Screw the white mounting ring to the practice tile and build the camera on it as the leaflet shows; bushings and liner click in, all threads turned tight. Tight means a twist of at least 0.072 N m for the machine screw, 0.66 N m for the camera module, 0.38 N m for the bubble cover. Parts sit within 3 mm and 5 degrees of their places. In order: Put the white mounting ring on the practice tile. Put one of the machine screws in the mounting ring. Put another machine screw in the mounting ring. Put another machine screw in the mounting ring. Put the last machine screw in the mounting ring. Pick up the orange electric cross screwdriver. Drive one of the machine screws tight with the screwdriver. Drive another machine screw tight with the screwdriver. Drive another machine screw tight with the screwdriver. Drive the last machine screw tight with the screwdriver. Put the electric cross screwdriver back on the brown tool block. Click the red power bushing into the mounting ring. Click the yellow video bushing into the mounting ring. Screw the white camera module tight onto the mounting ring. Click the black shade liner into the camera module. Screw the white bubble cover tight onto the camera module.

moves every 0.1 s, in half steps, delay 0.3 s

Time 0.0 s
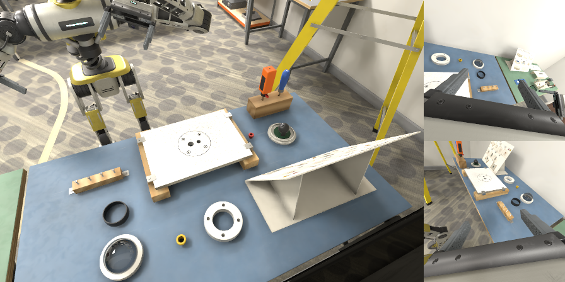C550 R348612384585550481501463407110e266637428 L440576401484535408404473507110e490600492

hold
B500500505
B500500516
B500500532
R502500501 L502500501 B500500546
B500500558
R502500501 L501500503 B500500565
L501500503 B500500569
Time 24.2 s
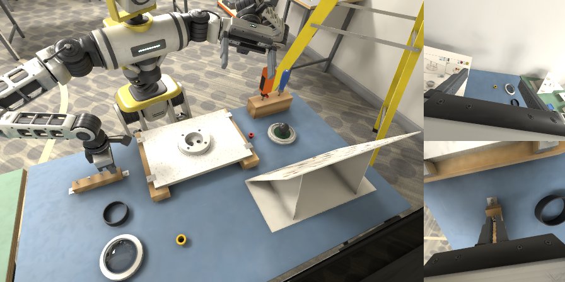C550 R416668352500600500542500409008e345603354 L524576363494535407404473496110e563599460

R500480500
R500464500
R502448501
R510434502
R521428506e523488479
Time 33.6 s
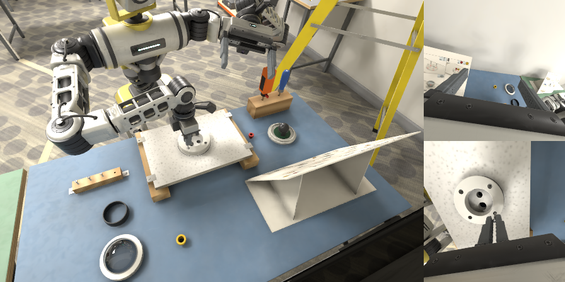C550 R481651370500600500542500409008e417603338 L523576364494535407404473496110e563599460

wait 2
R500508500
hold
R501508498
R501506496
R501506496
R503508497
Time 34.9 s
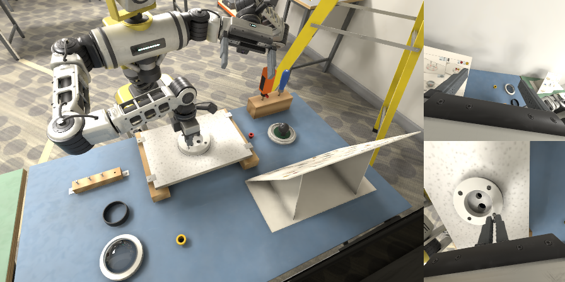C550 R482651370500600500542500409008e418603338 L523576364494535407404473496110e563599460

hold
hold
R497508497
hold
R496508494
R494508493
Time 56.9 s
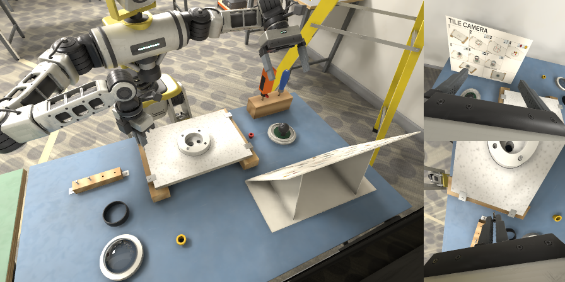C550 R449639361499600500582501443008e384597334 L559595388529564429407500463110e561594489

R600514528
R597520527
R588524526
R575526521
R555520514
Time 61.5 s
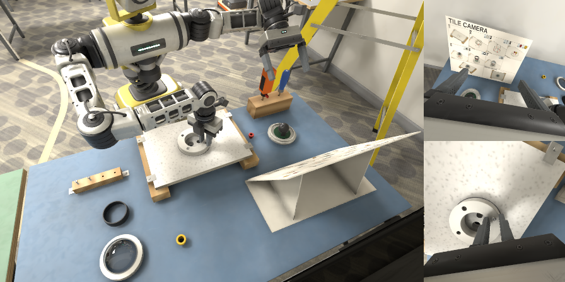C550 R496658376500600501582500443021e431605344 L559595388528564429407500463110e561595489

R496494499
R488484498
R469472491
R449464483
R426462475
R409464469499500502503
R398472465499500502500
R395480466
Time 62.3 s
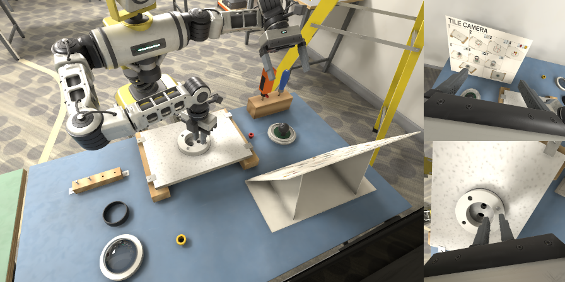C550 R490652374500600501582500443021e425602341 L559595388528564429407500463110e561595489

R393488465
R393492465
R392496465
R392500465
R392506465
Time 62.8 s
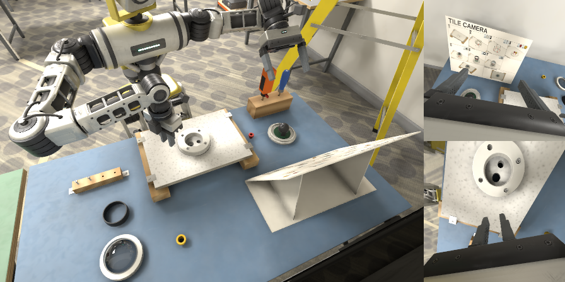C550 R463645365501600500582499443024e398599334 L559595388528564429407500463110e561595489

R393508465
R394510463
R393514465
R393518465
R398522465
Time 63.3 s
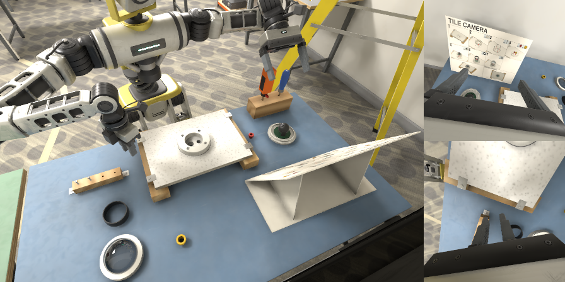C550 R433645355501600500582500443024e363598341 L559595388528564429407500463110e561595489

R405526468
R417526472
R441520481
R464514489
R483506494
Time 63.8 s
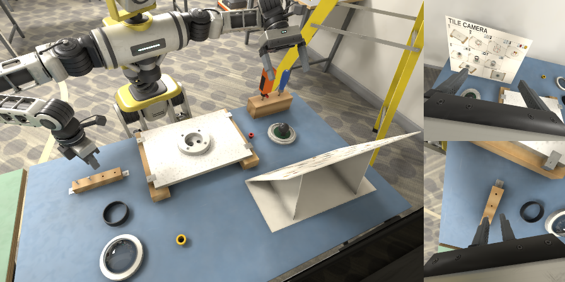C550 R405651346500600500582500443024e335593363 L559595388528564429407500463110e561595489

hold
hold
hold
hold
hold
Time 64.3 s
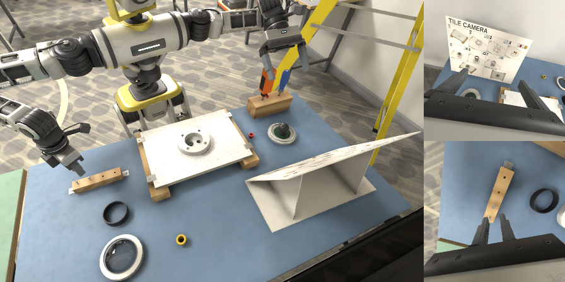C550 R396654343500600500582500443024e330591371 L559595388528564429407500463110e561595489

hold
R503508503498502499500
R505520508
R507536511
R507546509
R505548504
R502542501
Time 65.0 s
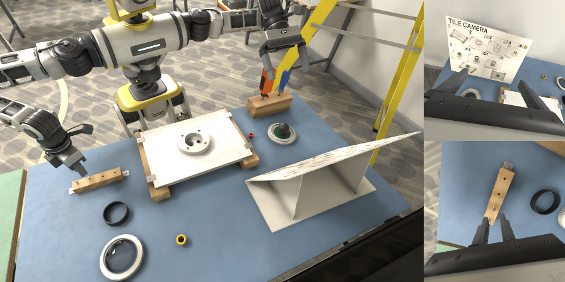C550 R397656344500600499582499442024e330591371 L559595388528564429407500463110e561595489

R500526500
R500512500
hold
R500502500
R500500500500500500476
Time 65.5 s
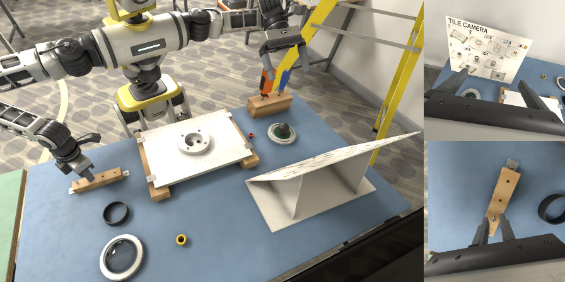C550 R398667345500600500582500443024e332593368 L559595388528564429407500463110e561595489

hold
hold
hold
hold
hold
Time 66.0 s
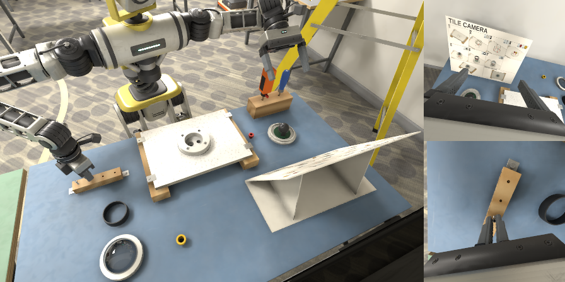C550 R398667345500600500582500443008e332593368 L559595388528564429407500463110e561595489

R500490500
R500476500
R502456501
R508440503
R520430509
R534426517
R557434529
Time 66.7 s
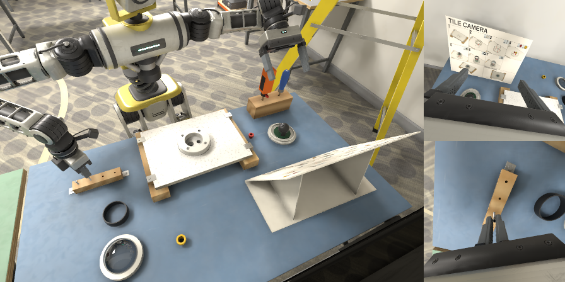C550 R398660345500600499582499443008e331592369 L559595388528564429407500463110e561595489

R576446536e557514425
R590460544e580510408
R597472548
R599482549
R600488547
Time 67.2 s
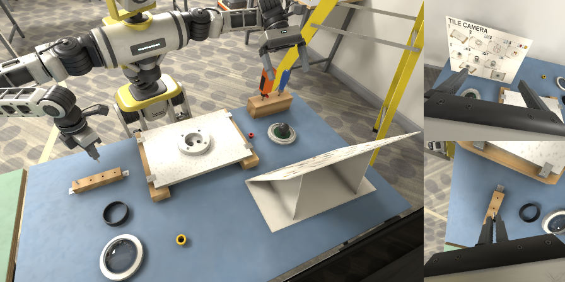C550 R412643352500600499582499442008e338594360 L559595388529564429407500463110e561594489

R601492550
R601496550e642500456
R601500550e638494472 Le498498499
R601502550
R601506550
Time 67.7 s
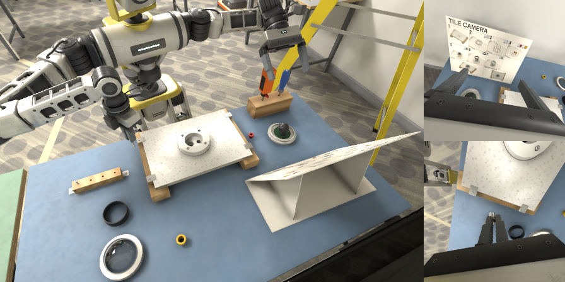C550 R440639365500600499582500443008e371596337 L559595388529564429407500463110e561595489

R601512550
R599516549
R598520546
R590524544
R580524538
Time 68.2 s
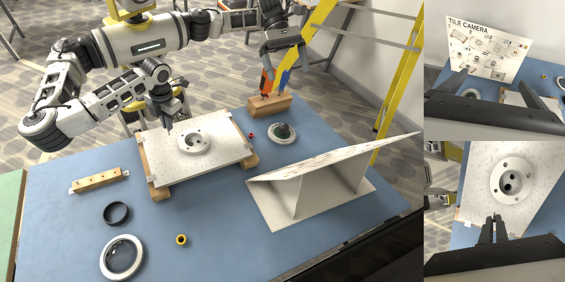C550 R467640379499600499582500442008e408595335 L559595388529564429407500463110e561594489

R558520528
R535514515
R515508505
hold
hold
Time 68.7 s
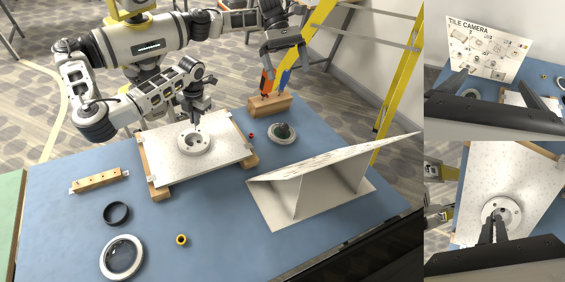C550 R488646389500600499582500442008e432598343 L559595388529564429407500463110e561594489

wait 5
R502502501
R505504504
R506506507
R505508508
R504508506
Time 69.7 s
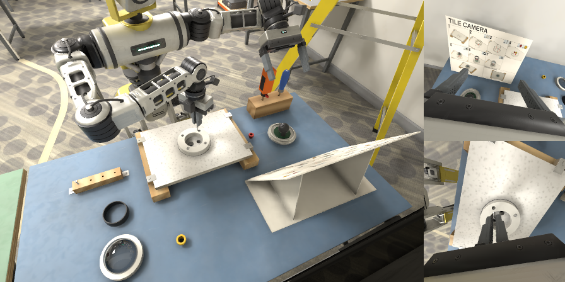C550 R489647389500600499582500443008e433598344 L559595388528564429407500463110e561594489

R503508503
R501510503502502501500
R500510500
R500510500500500500500
R500512500
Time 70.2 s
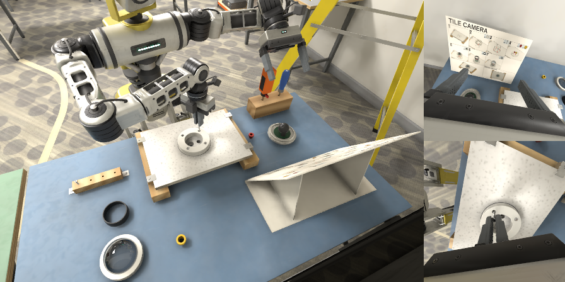C550 R490649391500600500582500443008e435599345 L559595388528564429407500463110e561594489

R500512500
R500510500
R500510500
R498512499
R498512499
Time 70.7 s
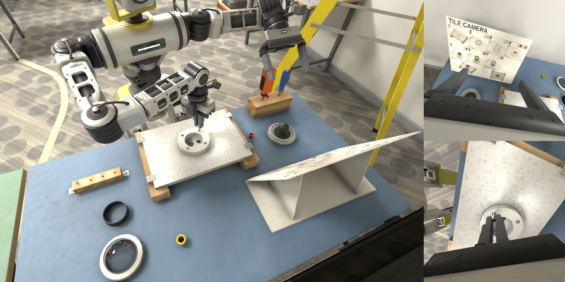C550 R490652391500600500582500442008e435601345 L559595388528564429407500463110e561594489

R499510502
R499510502
R500512500
R500512500
R500510500
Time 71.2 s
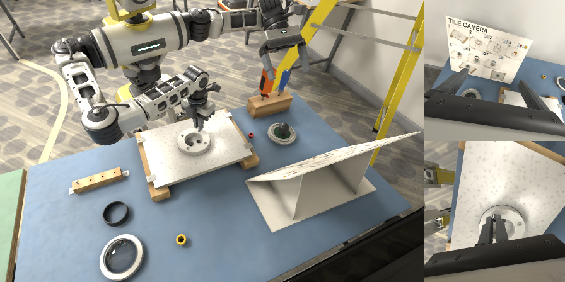C550 R490655391500600500582500442008e434602345 L559595388528564429407500463110e561594489

R500506500
R500504500
hold
hold
hold
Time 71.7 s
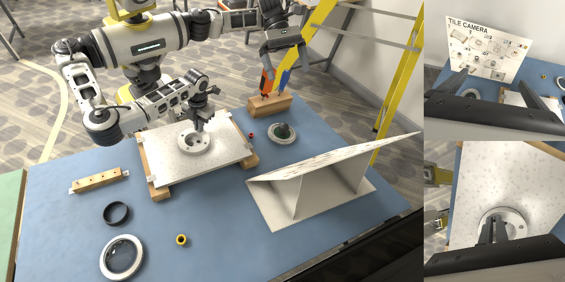C550 R490657391500600500582500442008e434604346 L559595388528564429407500463110e561594489

R500500500500500500513
hold
hold
hold
hold
hold
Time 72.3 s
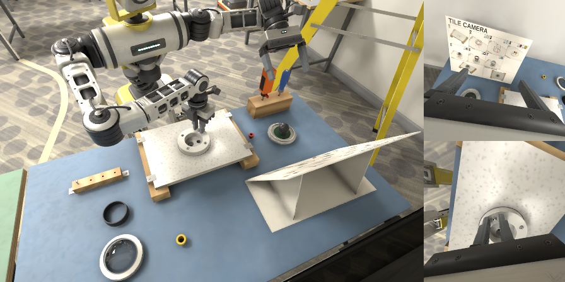C550 R490658391500600500582500442021e434604346 L559595388528564429407500463110e561594489

R496494499
R491486495500498500500
R475474487500496500500
R455464477500492500500
R432462465500488500500
R416466456499488502503
R409472452499486502500
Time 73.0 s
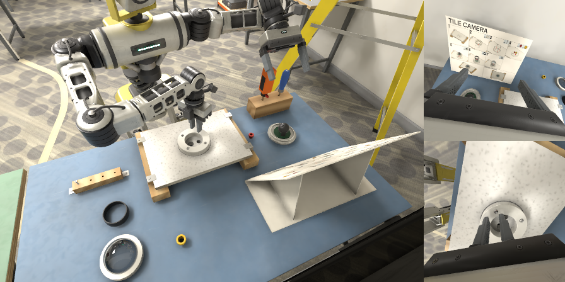C550 R487655390500600500582500443021e432602344 L559595388528564429407500463110e561594489

R405478450500486500500
R403486450500486500500
R403490450501486503500
R403494450501486503500
R401498449499486502500
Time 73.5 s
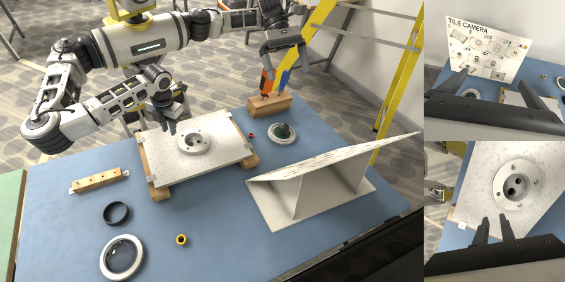C550 R462646377501600500589499455024e408598335 L559595388528564429407500463110e561594489

R401502451499486502500
R403504452499486502500
R403506450500486500500
R404508448500486500500
R403510450499484502500
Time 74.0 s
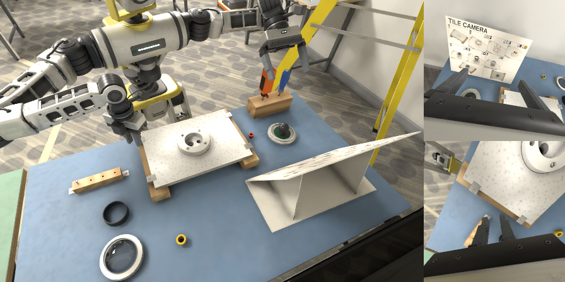C550 R435645363500600500594500467024e372597337 L559595388528564429407500463110e561594489

R403514450499484502500
R403518450499486502500
R405520450499486502500
R413522453500486500500
R423524459500488500500
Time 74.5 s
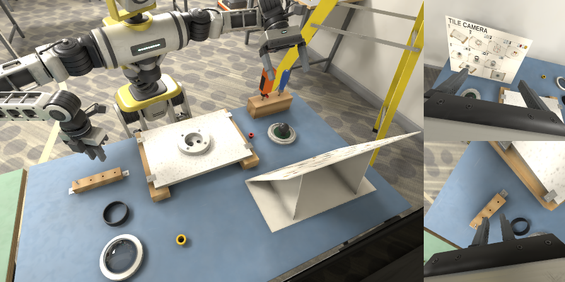C550 R409648349500600500598500481024e340594358 L559595388528564429407500463110e561594489

R444520473499492502500
R466514483499494502500e489500519
R484506490e495506509
R495500496
hold
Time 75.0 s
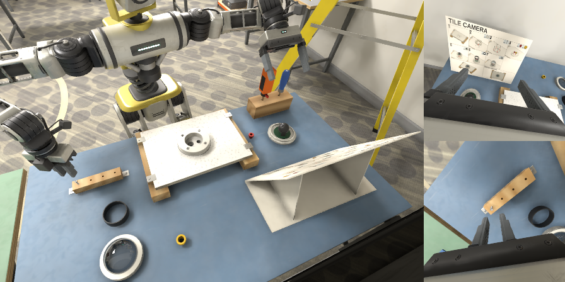C550 R389653339500600500600500491024e328590375 L559595388528564429407500463110e561594489

hold
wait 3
R501508504
R503520510
R502536511
R502546511
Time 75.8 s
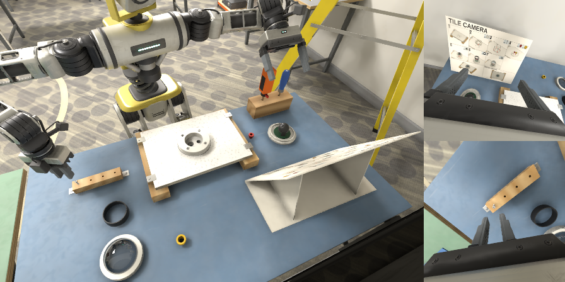C550 R388654339500600500600500492024e327590377 L559595388528564429407500463110e561594489

R502548507
R501542503501500498500
R500528500
R500514500
R500504500
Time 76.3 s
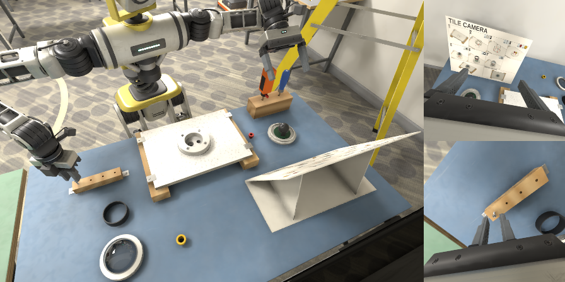C550 R388662341500600500600500492024e328590375 L559595388528564429407500463110e561594489

hold
R500500500500500500476
hold
hold
hold
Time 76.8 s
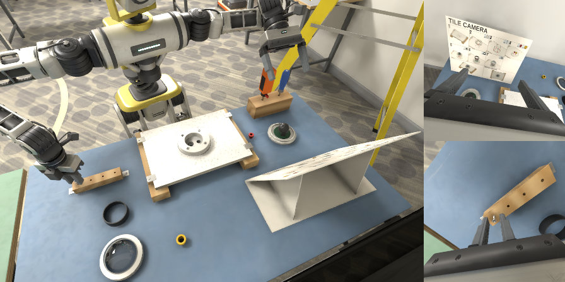C550 R388668341500600500600500492024e328591375 L559595388528564429407500463110e561594489

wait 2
R500490500
R500478500
R502460501
R504444501
R514432507
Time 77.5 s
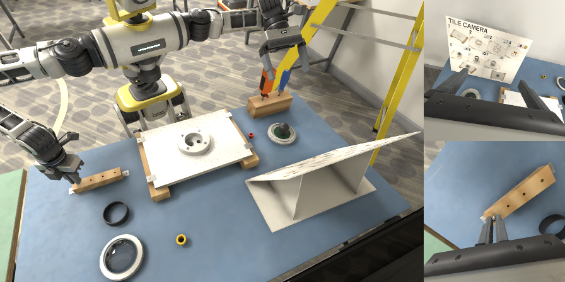C550 R388667341500600500600500492008e328590375 L559595388528564429407500463110e561594489

R529428515
R551434525
R569444534
R582458538
R590470544
